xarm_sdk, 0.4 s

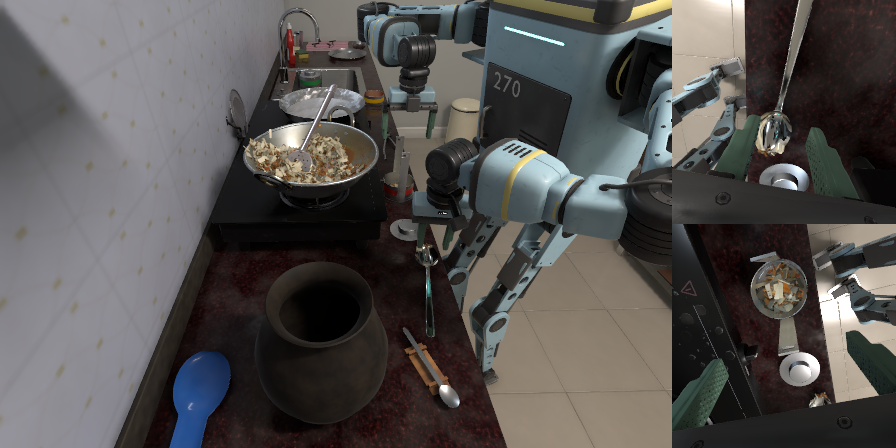R 288 -158 1018, 1 1 -100, -95 32 0, 110. L 380 166 918, -3 -6 -100, 90 -44 0, 44. Base. Camera 772 668 1453, -25 -74 -62, -95 33 -1
right.set_servo_cartesian([287.7, -158.5, 1017.7, -179.8, 0.6, -108.8])
right.set_gripper_position(848)
left.set_servo_cartesian([380.1, 166.0, 917.9, 179.9, 3.9, 63.7])
left.set_gripper_position(337)
base.move(0.0, 0.0, 0.0)

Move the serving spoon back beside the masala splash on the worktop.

right.set_servo_cartesian([287.8, -158.5, 1017.7, -179.9, 0.7, -108.8])
right.set_gripper_position(850)
left.set_servo_cartesian([374.1, 153.1, 916.0, 179.9, -16.0, 63.7])
left.set_gripper_position(360)
